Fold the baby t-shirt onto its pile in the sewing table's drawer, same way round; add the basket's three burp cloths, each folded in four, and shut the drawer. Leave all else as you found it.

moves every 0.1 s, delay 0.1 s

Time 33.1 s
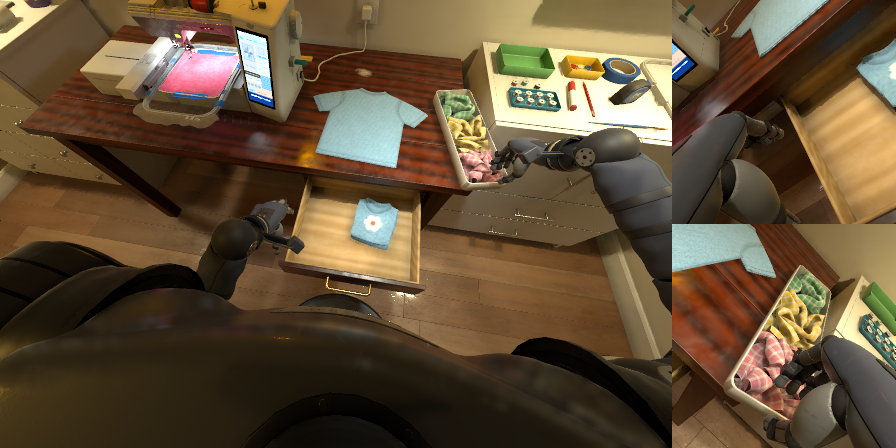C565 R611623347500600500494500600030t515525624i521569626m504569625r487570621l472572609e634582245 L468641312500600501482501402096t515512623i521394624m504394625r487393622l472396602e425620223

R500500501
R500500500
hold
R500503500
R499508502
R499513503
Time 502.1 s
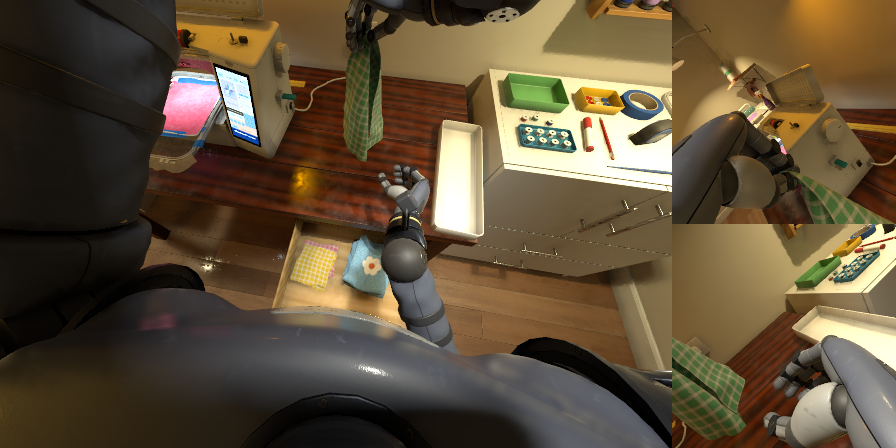C565 R534605332459535585590499544024t515527625i521566625m504566625r487567622l472569609e562627216 L516555366462588530568548445000t516457624i522448626m504455624r487453622l473451609e476503317

R498500500500502501500e499500503 L500500501500498500500e504497497
R499500500
hold
hold
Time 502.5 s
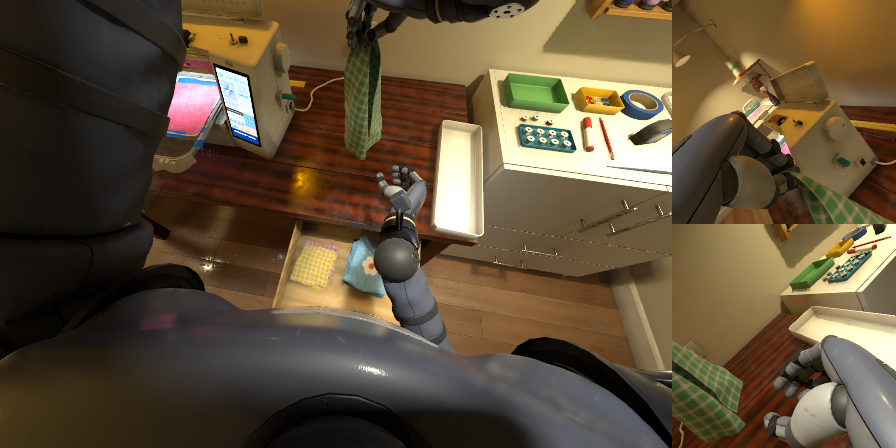C565 R534606332462534586591500541024t515527625i521566625m504566625r487567622l472569609e561628217 L516555366462588529570548447000t516456624i522448626m504455624r487453622l473451609e478503315

hold
hold
hold
hold
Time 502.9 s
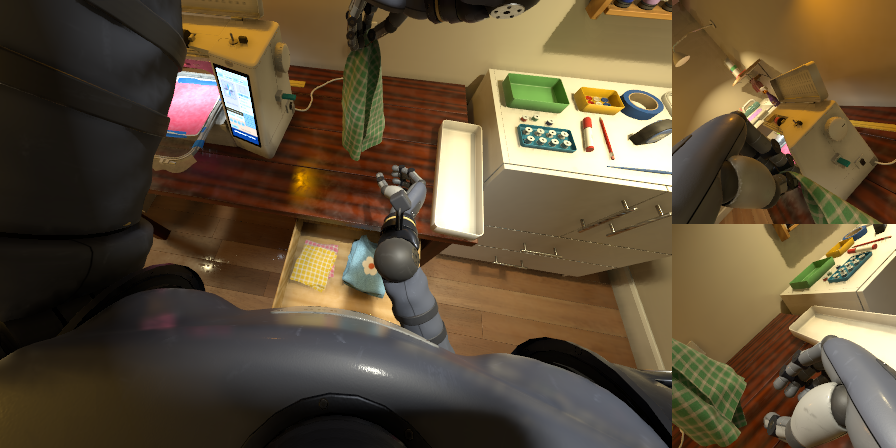C565 R534606332462534586591500541024t515527625i521566625m504566625r487567622l472569609e561628217 L516555366462588529570548447000t516456624i522448626m504456624r487453622l473451609e478503315

hold
hold
hold
hold
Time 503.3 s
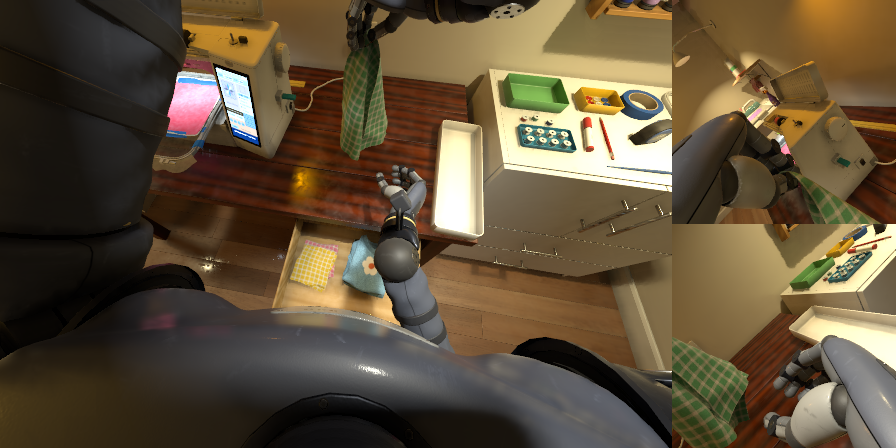C565 R534606332462534586591500541024t515527625i521566625m504566625r487567622l472569609e561628217 L516555366462588529570548447000t516456624i522448626m504456624r487453622l473451609e478503315

hold
hold
hold
hold
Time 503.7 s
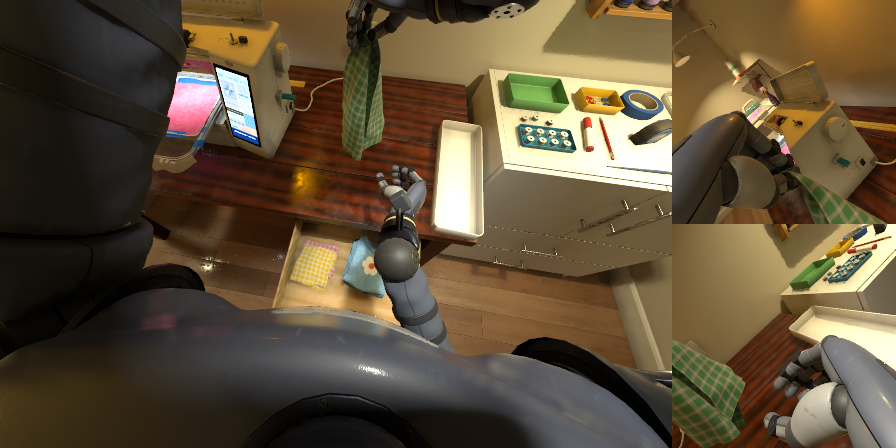C565 R534606332462534586591500541024t515527625i521566625m504566625r487567622l472569609e561628217 L516555366462588529570548447000t516456624i522448626m504456624r487453622l473451609e478503315

hold
hold
hold
hold
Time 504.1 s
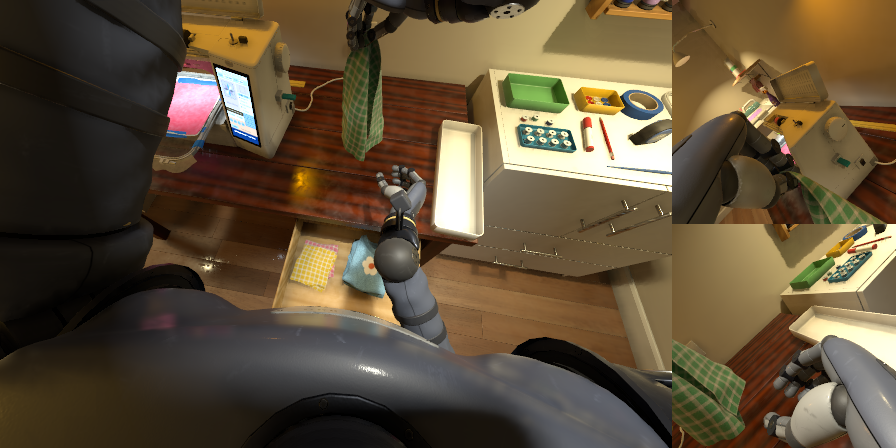C565 R534606332462534586591500541024t515527625i521566625m504566625r487567622l472569609e561628217 L516555366462588529570548447000t516456624i522448626m504456624r487453622l473451609e478503315

hold
hold
hold
hold
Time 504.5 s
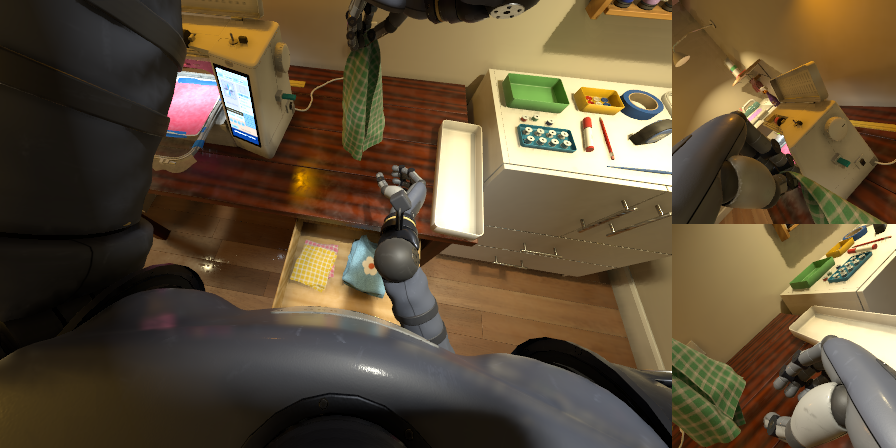C565 R534606332462534586591500541024t515527625i521566625m504566625r487567622l472569609e561628217 L516555366462588529570548447000t516456624i522448626m504456624r487453622l473451609e478503315

hold
hold
hold
hold
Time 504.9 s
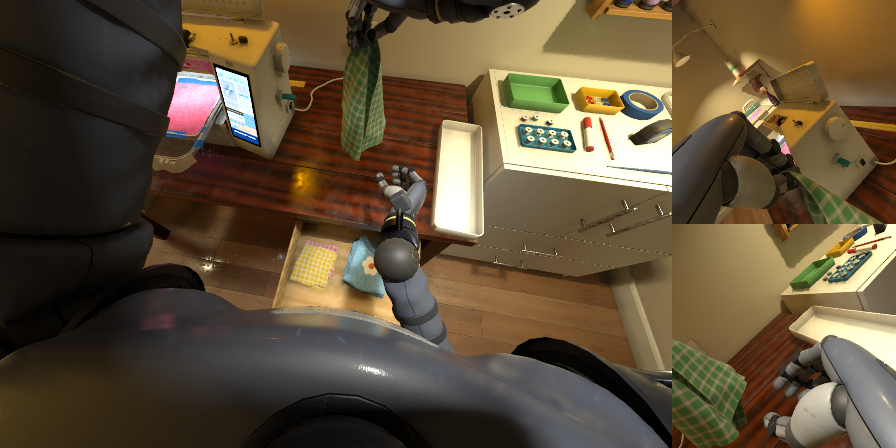C565 R534606332462534586591500541024t515527625i521566625m504566625r487567622l472569609e561628217 L516555366462588529570548447000t516456624i522448626m504456624r487453622l473451609e478503315

hold
hold
hold
hold
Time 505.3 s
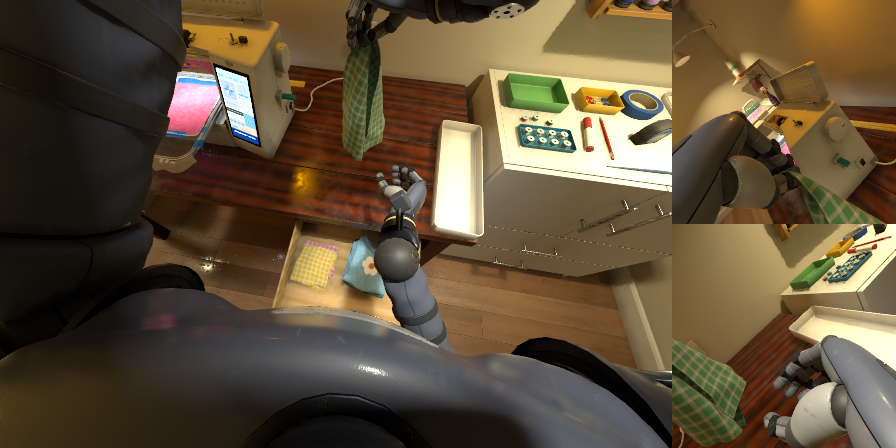C565 R534606332462534586591500541024t515527625i521566625m504566625r487567622l472569609e561628217 L516555366462588529570548447000t516456624i522448626m504456624r487453622l473451609e478503315

hold
hold
hold
hold
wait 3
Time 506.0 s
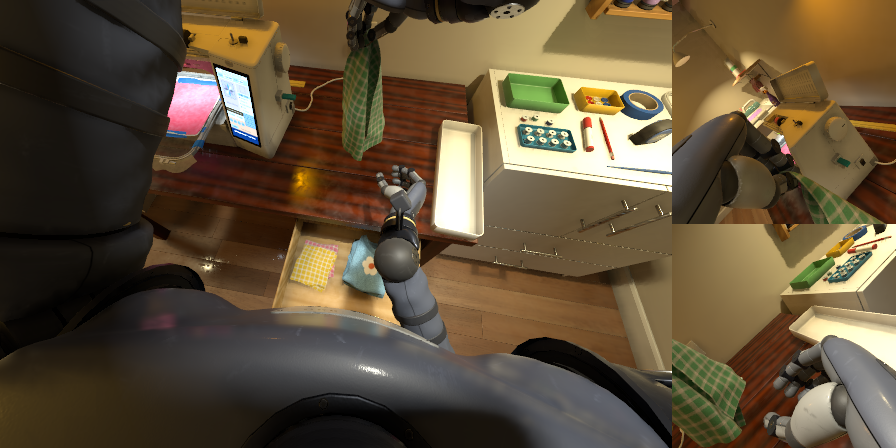C565 R534606332462534586591500541024t515527625i521566625m504566625r487567622l472569609e561628217 L516555366462588529570548447000t516456624i522448626m504456624r487453622l473451609e478503315

hold
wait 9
Re512501507
Re529502518
Re537500525
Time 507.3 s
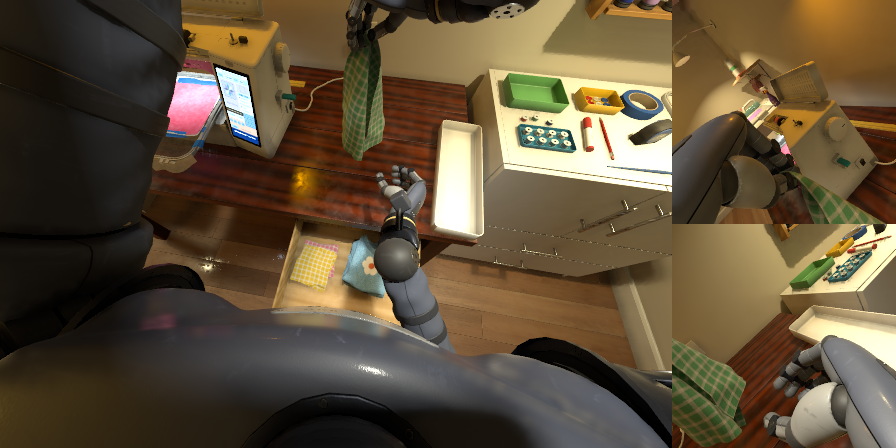C565 R534606332461534586591500541024t515527625i521566625m504566625r487567622l472569609e563628218 L516555366462588529570548447000t516456624i522448626m504456624r487453622l473451609e478503315

Re537497527
Re536495528
Re534493530
Rt500498500i500502500m500502500r500502500l500502500e530491530
